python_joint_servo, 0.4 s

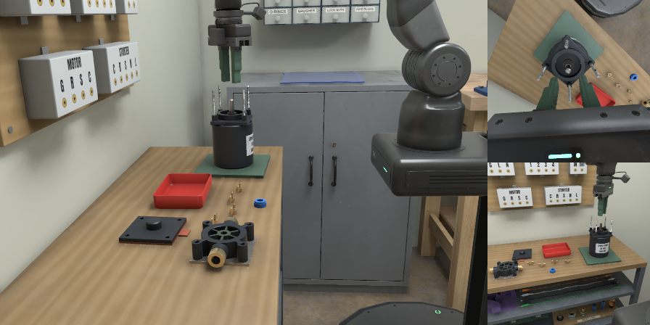R joints -6 28 86 0 66 -35, 532 -11 226, -1 0 -100, -66 75 1, 32. Torso joints 458. Camera 439 1137 370, 6 -95 -30, -100 -5 -3
arm.servo_j([-0.113, 0.491, 1.497, 0.003, 1.158, -0.606])
arm.gripper.move(0.032)
torso.move(0.458)

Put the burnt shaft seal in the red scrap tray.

arm.servo_j([-0.113, 0.548, 1.549, 0.003, 1.048, -0.607])
